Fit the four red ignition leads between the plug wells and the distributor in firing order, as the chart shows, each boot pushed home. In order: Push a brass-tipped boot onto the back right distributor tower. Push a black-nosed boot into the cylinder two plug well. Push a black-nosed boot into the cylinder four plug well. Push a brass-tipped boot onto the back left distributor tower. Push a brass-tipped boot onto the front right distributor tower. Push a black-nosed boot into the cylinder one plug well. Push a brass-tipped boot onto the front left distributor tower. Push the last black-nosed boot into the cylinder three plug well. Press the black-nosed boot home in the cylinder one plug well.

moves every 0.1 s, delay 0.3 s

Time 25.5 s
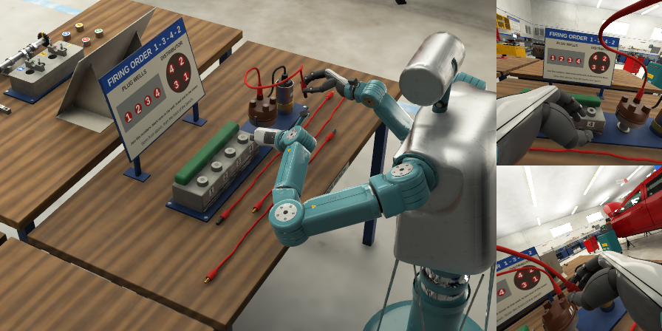C539 R543839760405530490484482597011t515533625i525559626m506559625e646880730 L513848702510569572598504483027t515474624i523432626m506432626e525831593

R496501494 L483503453483506505500
R499500498 L483502453483507505500
R500500500499500499500 L483502453482507506500
L483503453482506506500
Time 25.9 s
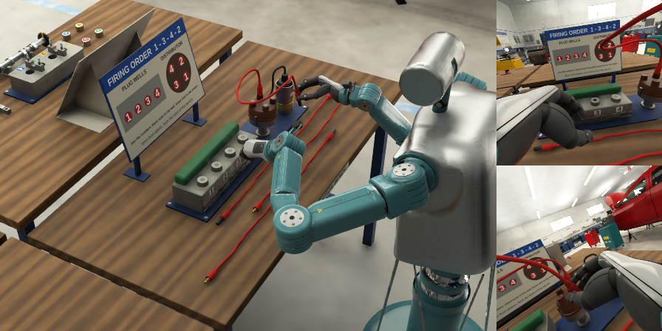C539 R539841752406531485480487597011t515533625i525559626m506559625e643879731 L505849680510585552596506472027t515474624i523432626m506432626e526821577

R500500500500500500500 L483503453483506505500
L484503453483506505500
L484503455483506506500
L485504457484506506500
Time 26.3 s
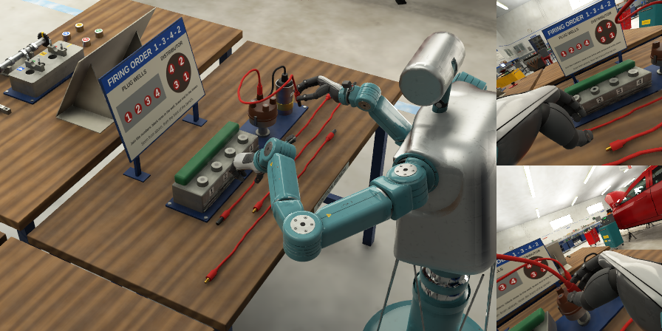C539 R539841752406532485480488597011t515533625i525559626m506559625e642879731 L498851659506596527592505462027t515474624i523432626m506432626e531815565

L487503462486505504500
L489503469489504503500
L492502478492503503500
Ri496486495 L495501485494502502500
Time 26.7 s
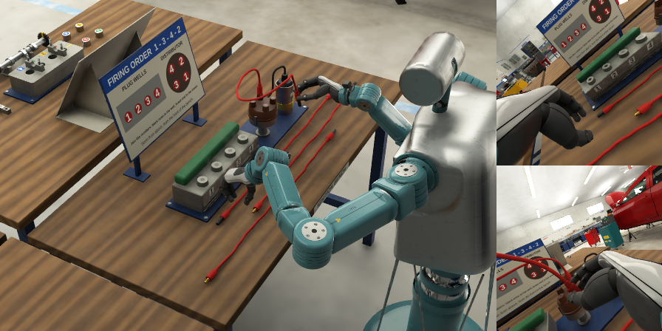C539 R539841752406532485480488597011t515533625i525559626m506559625e642879731 L492852638499600504588502453027t515474624i523432626m506432626e536813556

L498501493
L499500498
hold
hold
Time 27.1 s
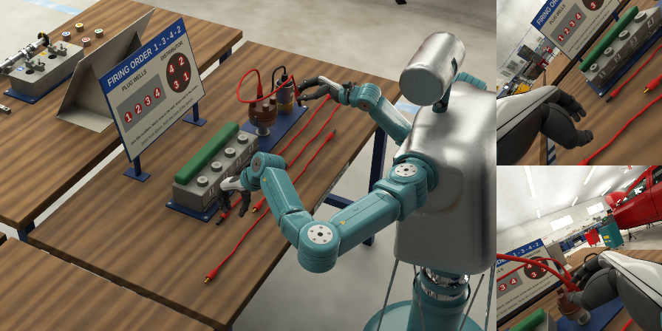C539 R539841752406532485480488597011t515533624i524559626m506559625e642879731 L489853629496600493586500449027t515474624i523432626m506432626e539812553

L500500500 B500501500
B500509500
B501524500
L499501498500500500500 B502538500
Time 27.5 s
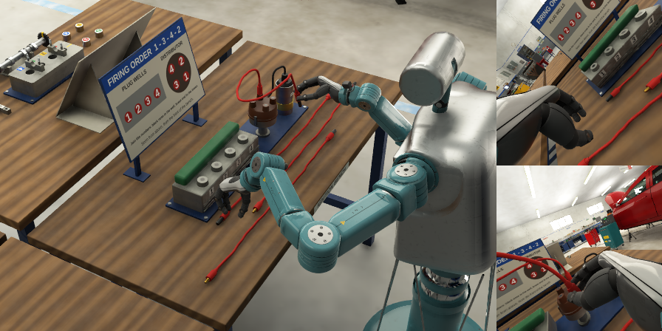C539 R539841752406532485480488597011t515533624i523560626m505559625e642879731 L488853629496600493586499449027t515474624i523432626m506432626e539812553

B502548500
B502551500
B502546500
Rt502527489i498486495m500485492 B501536500
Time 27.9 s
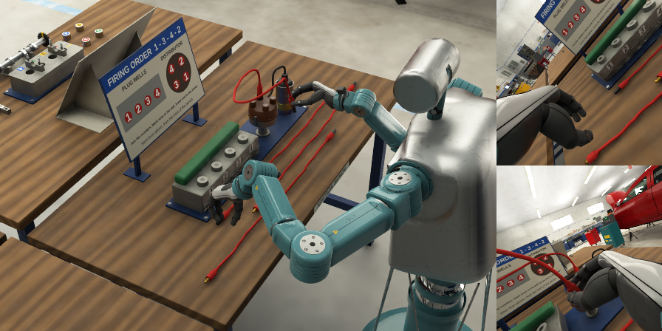C539 R532841742406532485480488597011t515533624i523560626m505559625e637879723 L482853619496600492586499449027t515474624i523432626m506432626e534812545

B501521499
hold
hold
hold
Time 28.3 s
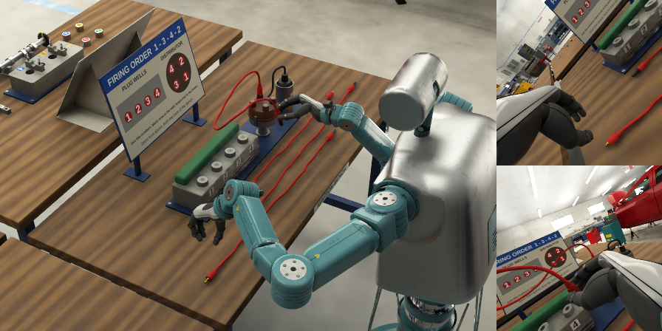C539 R522841725406532485480487597011t515533625i524559626m506559625e626879705 L472853602496600493586499449027t515474624i523432626m506432626e523812527

hold
hold
hold
hold
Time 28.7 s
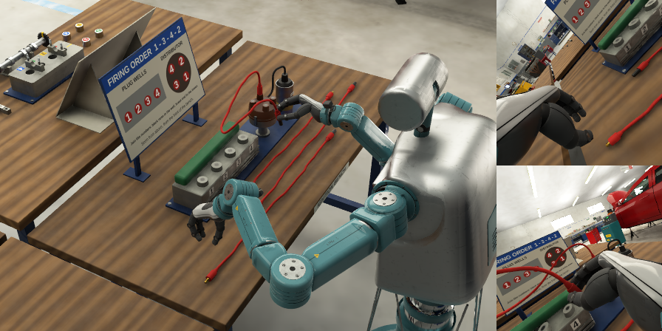C539 R522841726406532485480488597011t515533624i524559626m507559625e626879704 L472853603496600492586500449027t515474624i523432626m506432626e522812526

R496501495499500500500e498499503
R492502489498501500500e495498504
R487504483496501499500e489498499
R483505477495501499500e484496499
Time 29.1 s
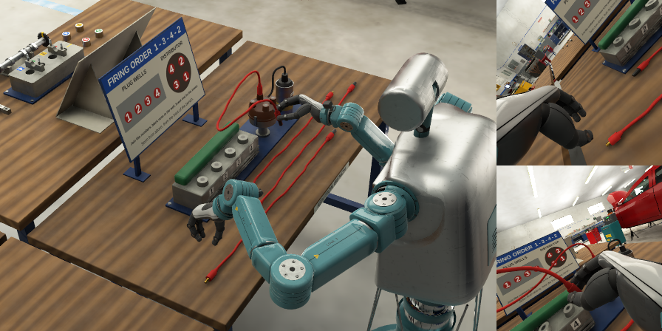C539 R522841725406532485480488597011t515533624i524559626m507559625e626879704 L472853603496600492586500449027t515474624i523432626m506432626e522812526

R478506470494502499500e480494501
R474508466492502499500e475491503
R472509462491502499500e471489502
R471509461492502498500e468486501
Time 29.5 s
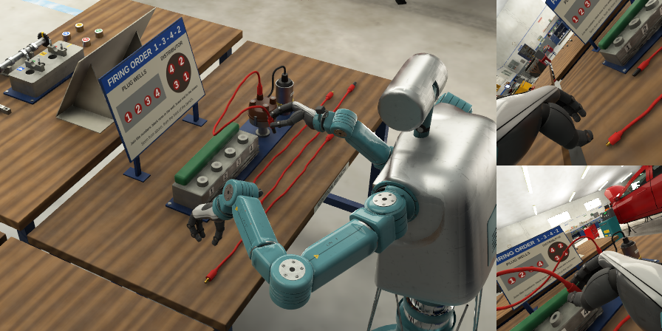C539 R516842717406532485482494598011t515533624i524559626m507559625e621878704 L472853603496600492586500449027t515474624i523432626m506432626e522812526

R470509462492503499500e466484500
R469509464492503500500e466483496
R468509471495504502500e470487486
R467507479498506504500t504528489i498487495m498486493e474490478
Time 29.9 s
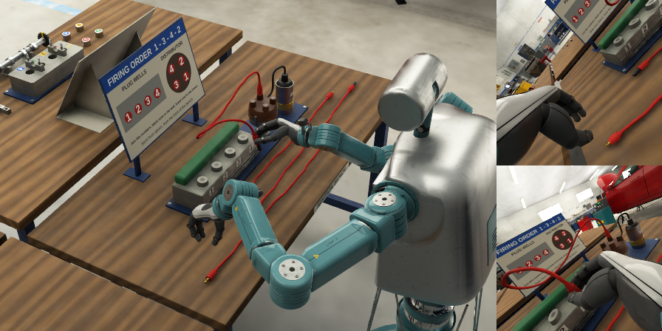C539 R504846700406532485486506599011t515533625i524559626m507559625e609873705 L472853603496600492586500449027t515474624i523432626m506432626e522812526

R466507492502508508500e477490482
R467506503505509510500e478485493
R471505509506509510500e479481500
R476503511506508510500e481481500
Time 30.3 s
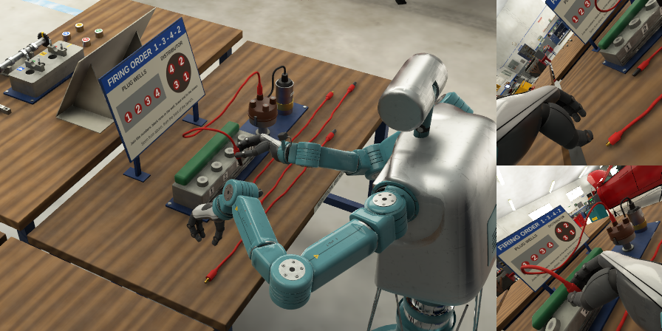C539 R491849690405528489492512599011t515533625i524559626m507559625e596867699 L472853603496600492586499449027t515474624i523432626m506432626e522812526

R483502509505506508500e486485499
R488502506504503505500e490490499
R494501504e495495499
Re498498500
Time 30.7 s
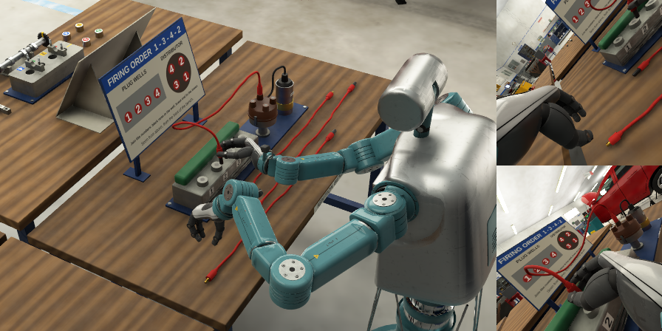C539 R477851694401512505505502600011t515533625i524559626m506559625e587860697 L472853603496600492586500449027t515474624i523432626m506432626e522812526

hold
hold
hold
hold
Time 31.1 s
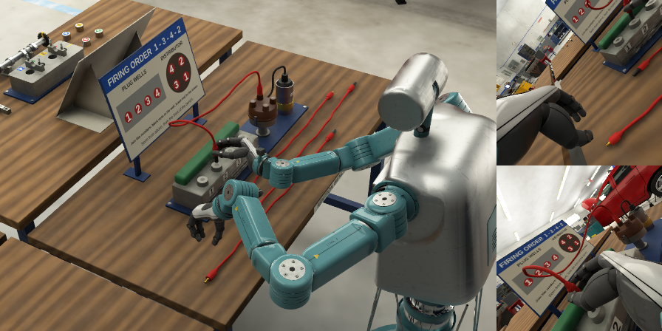C539 R475851695401509507507500600011t515533625i524559626m506559625e584857697 L472853603496600492586500449027t515474624i523432626m506432626e522811526

hold
R501500501
hold
R500500500500501501500
hold
R500499499500500500500
R500500500
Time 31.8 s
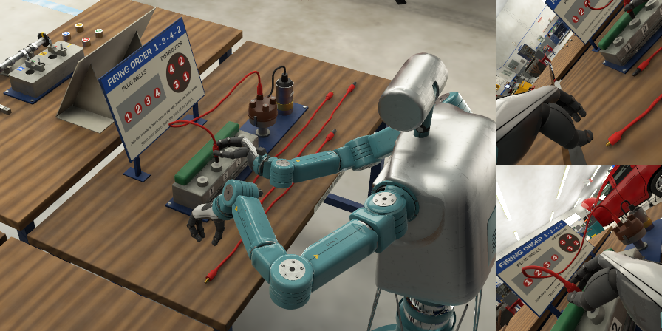C539 R475851695401509507507500600011t515533625i524559626m506559625e584857697 L472853603496600492586499449027t515474624i523432626m506432626e522811526

R500501501500500501500
R501504500500500503500
R501506500500500504500e500500504
R500506500500500503500e499498505
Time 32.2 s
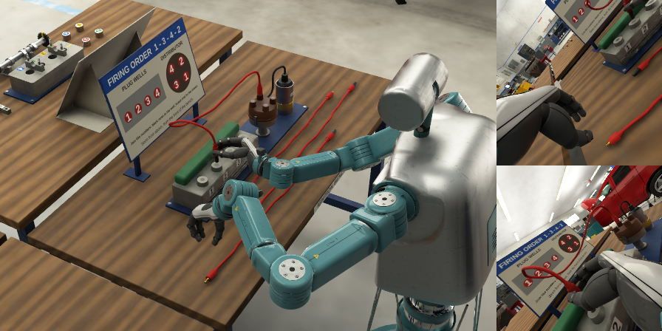C539 R475851695401509508508500600011t515533625i525559626m506559625e584857697 L472853603496600492586500449027t515474624i523432626m506432626e522811526

R500506501e500499502
R500507500e502503497
R500508500e503505494
hold
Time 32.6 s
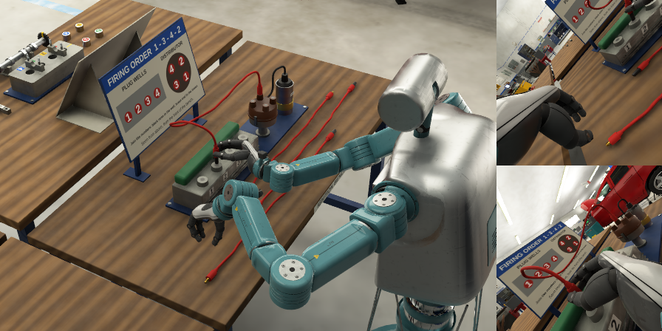C539 R475853695400504508508500600011t515533625i525559626m506559625e584857698 L472853603496600492586499449027t515474624i523432626m506432626e522812526

hold
hold
R500501500
R500505499500500501500t504532486i496485494m499484492e503506493
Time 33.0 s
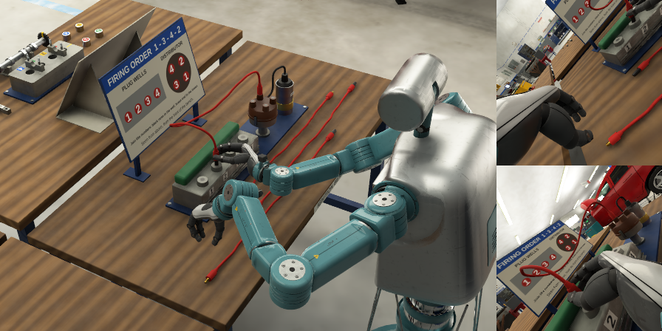C539 R475856695400504508508500600011t515533625i525559626m506559625e585858696 L472853602496600492586500449027t515474624i523432626m506432626e522812526

R500509499t504533485m499484491e506510486
R500512499i497484494e506511484
R500515499500500500500m500483491e506510484
R499515499e506510482
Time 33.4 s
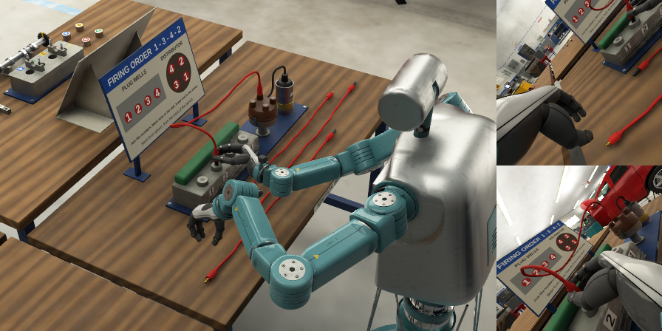C539 R475857695400503508508500600011t515533625i523559626m505559625e585859695 L472853603496600492586499449027t515474624i523432626m506432626e522812526

R500518500e507510480
R500520500e508510477
R500520500i496483493m499485493e508508475
R500517500e505505483
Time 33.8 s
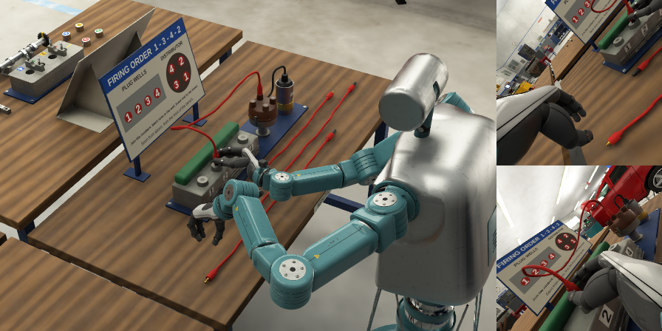C539 R475860695400501508508500600011t517533624i525560626m507559625e588863688 L472853602496600492586500449027t515474624i523432626m506432626e522812526

hold
R500515500499500497500
hold
hold
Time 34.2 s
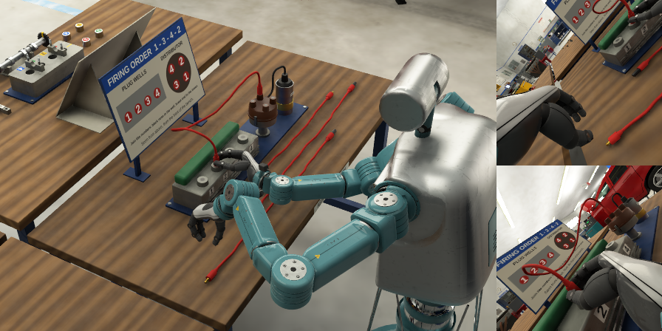C539 R475862695400501508508499600011t518534624i525560626m508560625e590866680 L472853602496600493586500449027t515474624i523432626m506432626e522812526

R500510501
R500505501e501501504
R500500501e500500506
R500497500e499499505
R500497500
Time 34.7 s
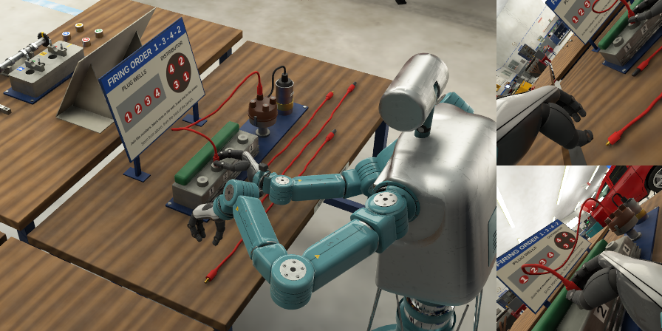C539 R475862695400501508508499600011t519534624i525560626m508560625e590866679 L472853602496600492586500449027t515474624i523432626m506432626e522812526

hold
hold
R500499500t502517495i499491497m499492497
R500500500t501500500i501500500m500499500e498498505
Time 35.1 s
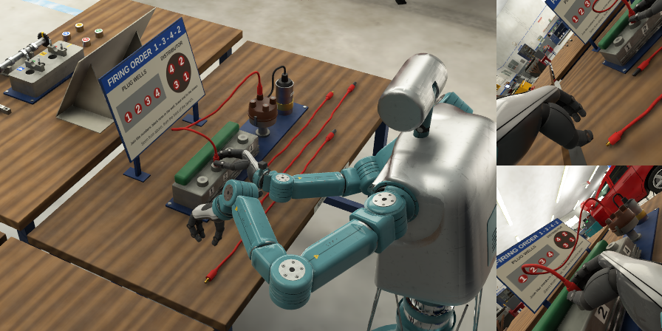C539 R475861695400504508508500600011t516534624i524560626m508560625e590866681 L472853602496600492586499449027t515474624i523432626m506432626e522812526

Rt500499500i500501500m500501500
Rt500499500i499502500m500502500
Rt500499500i499502500m500502500
R501501500i500503500m500503500
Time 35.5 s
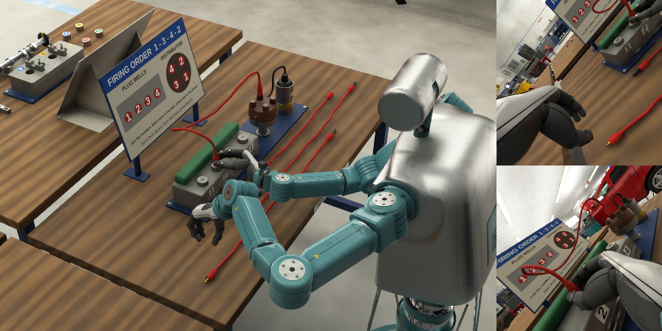C539 R476861695400503508508500600014t516532625i524561626m508560626e590866682 L472853603496600492586500449027t515474624i523432626m506432626e522812526

R507500500t500494499i500507499m500507499e505504506
R515499499i500506499m499505499e510508513
R524497495499500498500t499496500i500504500m499503500e516511517
R531494492498500495500i500501500e519511520
R538489490498498489500e519509525
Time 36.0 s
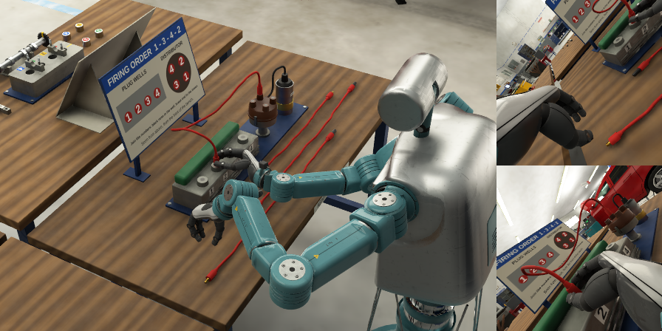C539 R477861695400503508508500600020t516529625i524565626m508565625e591866684 L472853602496600492586500449027t515474624i523432626m506432626e522812526

R542488491499495483500i500499500e520508525
R539490502503492480500e521505528
R533493514508489480500e521501534
R528495521510487480500e520496540
